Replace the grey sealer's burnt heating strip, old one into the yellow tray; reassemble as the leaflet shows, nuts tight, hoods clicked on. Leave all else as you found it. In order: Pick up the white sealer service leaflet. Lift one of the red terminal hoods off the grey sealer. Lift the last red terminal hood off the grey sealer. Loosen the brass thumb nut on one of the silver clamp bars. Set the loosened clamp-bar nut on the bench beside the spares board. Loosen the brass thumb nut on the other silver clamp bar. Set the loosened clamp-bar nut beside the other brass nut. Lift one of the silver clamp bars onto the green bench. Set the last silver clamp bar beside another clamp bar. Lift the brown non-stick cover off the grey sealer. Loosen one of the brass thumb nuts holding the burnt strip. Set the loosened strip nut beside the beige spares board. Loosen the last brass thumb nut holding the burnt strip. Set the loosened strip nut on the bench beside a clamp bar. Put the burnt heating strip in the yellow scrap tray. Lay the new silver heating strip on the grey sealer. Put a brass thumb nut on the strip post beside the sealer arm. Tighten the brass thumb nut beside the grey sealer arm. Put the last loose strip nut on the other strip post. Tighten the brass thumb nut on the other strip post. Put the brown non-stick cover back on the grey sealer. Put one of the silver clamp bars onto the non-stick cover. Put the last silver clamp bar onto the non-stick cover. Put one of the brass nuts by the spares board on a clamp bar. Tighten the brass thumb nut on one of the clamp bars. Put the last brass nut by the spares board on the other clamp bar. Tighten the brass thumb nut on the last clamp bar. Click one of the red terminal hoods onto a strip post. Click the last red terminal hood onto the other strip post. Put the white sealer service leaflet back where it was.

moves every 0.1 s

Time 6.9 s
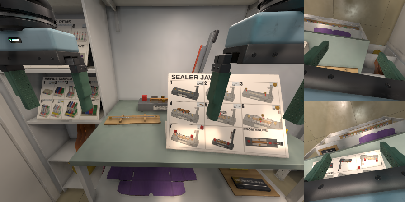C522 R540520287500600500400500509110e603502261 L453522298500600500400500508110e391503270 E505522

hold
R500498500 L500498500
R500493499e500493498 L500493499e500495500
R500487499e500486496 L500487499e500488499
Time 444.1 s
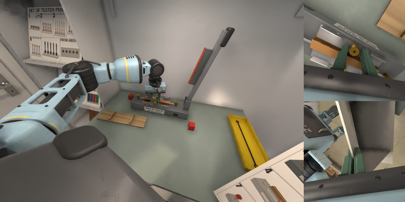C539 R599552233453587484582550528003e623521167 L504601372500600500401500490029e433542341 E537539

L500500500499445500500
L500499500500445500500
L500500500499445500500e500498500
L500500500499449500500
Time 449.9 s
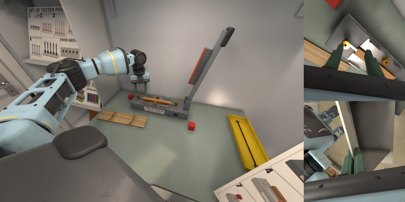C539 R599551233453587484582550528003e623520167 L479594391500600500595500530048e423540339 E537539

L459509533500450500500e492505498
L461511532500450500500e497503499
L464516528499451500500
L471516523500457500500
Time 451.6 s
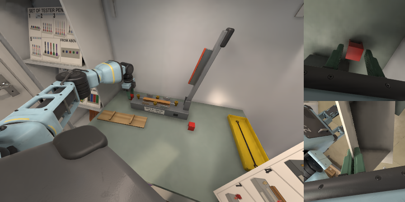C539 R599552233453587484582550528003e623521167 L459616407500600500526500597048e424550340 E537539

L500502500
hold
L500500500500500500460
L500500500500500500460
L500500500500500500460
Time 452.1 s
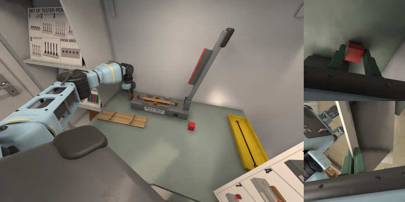C539 R599552233453587484582550528003e623521167 L459616407500600500526500597032e424550340 E537539

L500500500500500500468
hold
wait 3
L500488500
L501475499500501500500
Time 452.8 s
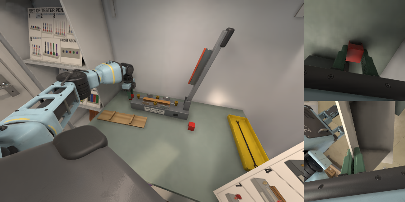C539 R599552233453587484582550528003e623521167 L460615407500600500526500596030e424550339 E537539

L504462495e493481499
L508455489e492479499
L514452483500501500500e491480497
L520456477e493481497
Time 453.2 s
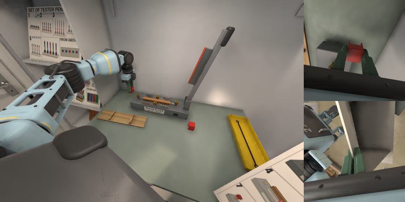C539 R599551233453587484582550528003e623520167 L463596403500600500528500596030e420541339 E537539

L524466472e495486498
L525476470499501501500
L522485475
L516492482499501500500
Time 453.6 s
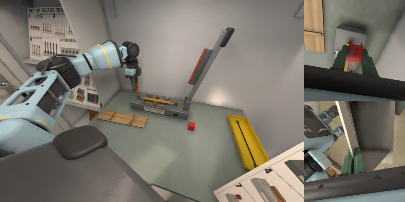C539 R599552233453587484582550528003e623521167 L473584391499600501529500596030e418537338 E537539

L509498490
hold
hold
L500500500
L500501500
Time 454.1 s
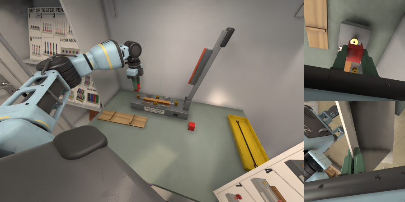C539 R599552233453587484582550528003e623521167 L476584389499600500529501596030e419537338 E537539

L500510500
L500520501
L500523501500500499500
L500521500
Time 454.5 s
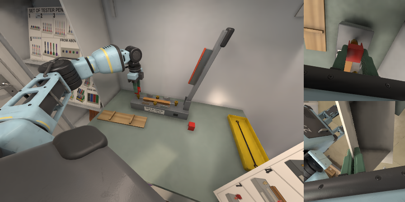C539 R599552233453587484582550528003e623521167 L476591389500600500529501596030e418539338 E537539

L500517500
L500515500
L500514500
L500512500
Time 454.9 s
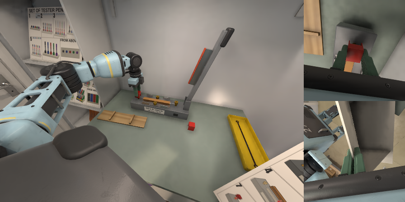C539 R599552233453587484582550528003e623521167 L476598389500600500529500596030e418542338 E537539

L500507500
hold
hold
hold
L500503500
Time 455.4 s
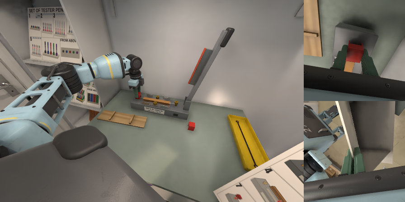C539 R599552233453587484582550528003e623521167 L476600389500600500529500596030e418543338 E537539

L500507500
L500509500e500499500
L499508501
L499512501
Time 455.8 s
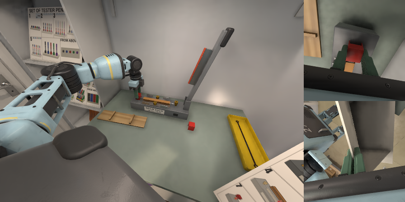C539 R599552233453587484582550528003e623521168 L476601389501600500529500596030e418542338 E537539

L499515501
hold
hold
L498511501
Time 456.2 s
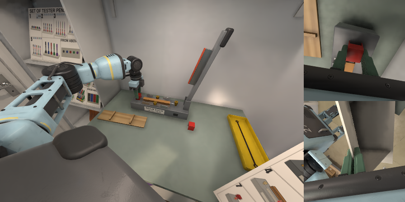C538 R599552233453587484582550528003e623521168 L476601389500600500529500596030e418543339 E537539

L498506501
L498502501
L498498501
hold
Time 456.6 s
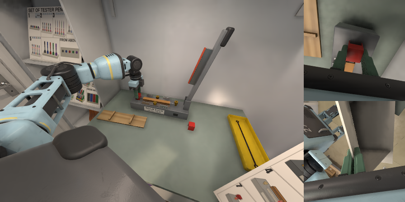C539 R599551233453587484582550528003e622520167 L476601388500600500529500596030e418543338 E537539

L499497501
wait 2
L498498501
L498500501500500500513
hold
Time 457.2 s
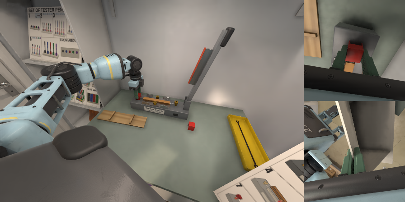C539 R599551233453587484582550528003e622520167 L476601388500600500529500596038e418543338 E537539

hold
L500500500
L501498500
L500491500
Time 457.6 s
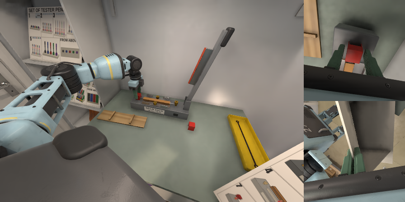C539 R599551233453587484582550528003e623521167 L476601389500600499529500596043e418543338 E537539

L501484499
L507482495
L516484489500500499500
L529488481
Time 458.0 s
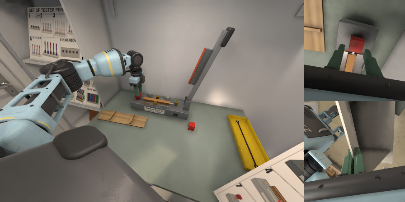C539 R599551233453587484582550528003e623520167 L479594386501600500529500596043e419540338 E537539

L540493475499500498500e516495504
L546498471e522494505
L546501470499500498505
L546503470499500497500
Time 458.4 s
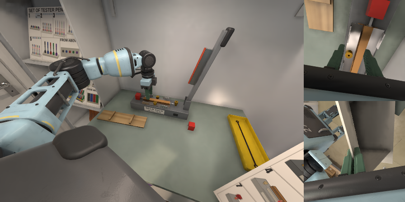C539 R599551233453587484582550528003e623520167 L498592375503600499529500596048e427539340 E537539

L546506469499500497500
L547506469499500498500
L547507470499500498500e532500502
L547508470499500498500e535501501
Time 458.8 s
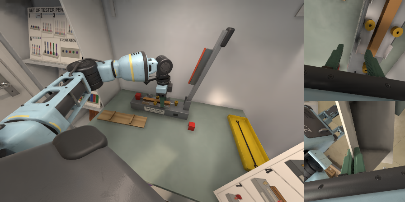C539 R599551233453587484582550528003e623521167 L518595362507600498529500596048e440540342 E537539

L546508470499500497500e536503500
L546509470499500497500e537505498
L545509471499500497500e538505496
L543510472e536505494
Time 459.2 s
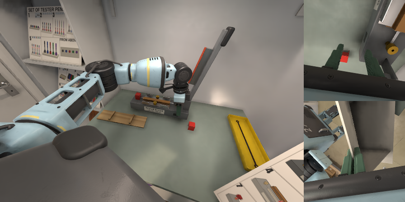C539 R599551233453587484582550528003e623520167 L538598349510599497529500596048e456541341 E537539

L539511475500500498500e533506493
L529510481500500498500e524506493
L520509487499500498500e516505495
L510505494
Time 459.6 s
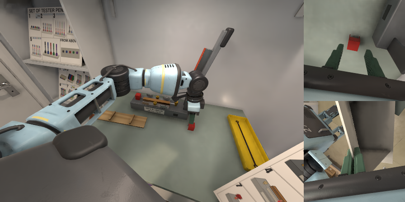C539 R599551233453587484582550528003e623521167 L552603340513599496529500596048e468544338 E537539

hold
hold
hold
hold
hold
